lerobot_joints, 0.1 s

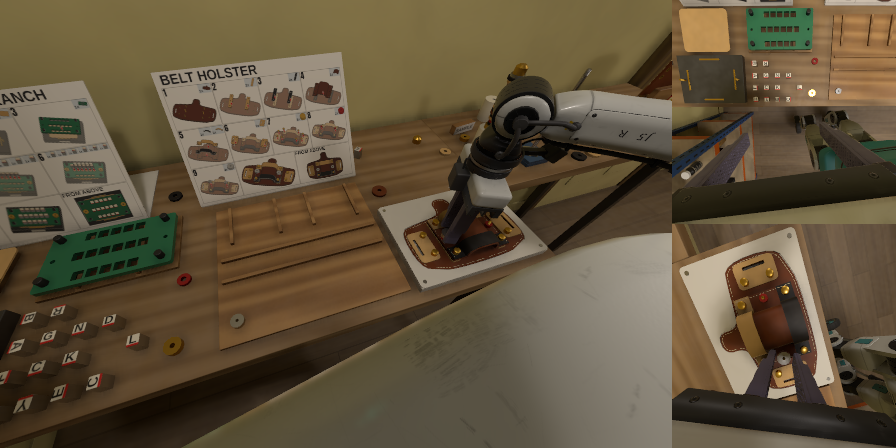R joints 27 89 -32 128 -93 87 162, 318 -381 54, 0 0 -100, -83 56 0, 31. L joints 142 68 -100 117 127 -114 56, 300 309 314, 0 0 -100, 0 -100 0, 128. Torso joints 369. Base. Head -25 52. Camera 138 -32 473, 56 -26 -79, -43 -90 0
{"right_j1.pos": 27.4, "right_j2.pos": 89.3, "right_j3.pos": -31.9, "right_j4.pos": 127.7, "right_j5.pos": -93.0, "right_j6.pos": 86.9, "right_j7.pos": 162.4, "right_grip.pos": 25, "left_j1.pos": 142.3, "left_j2.pos": 68.2, "left_j3.pos": -100.3, "left_j4.pos": 117.4, "left_j5.pos": 126.5, "left_j6.pos": -114.2, "left_j7.pos": 55.6, "left_grip.pos": 100, "t1.pos": 369.3, "forward.pos": 0.0, "left.pos": 0.0, "turn_left.pos": 0.0, "pan.pos": -25.4, "tilt.pos": 51.9}

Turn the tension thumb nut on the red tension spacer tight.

{"right_j1.pos": 27.4, "right_j2.pos": 89.3, "right_j3.pos": -31.8, "right_j4.pos": 127.7, "right_j5.pos": -93.0, "right_j6.pos": 87.0, "right_j7.pos": 158.9, "right_grip.pos": 29, "left_j1.pos": 142.3, "left_j2.pos": 68.3, "left_j3.pos": -100.3, "left_j4.pos": 117.4, "left_j5.pos": 126.5, "left_j6.pos": -114.2, "left_j7.pos": 55.6, "left_grip.pos": 100, "t1.pos": 369.3, "forward.pos": 0.1, "left.pos": 0.0, "turn_left.pos": 0.0, "pan.pos": -25.2, "tilt.pos": 51.8}
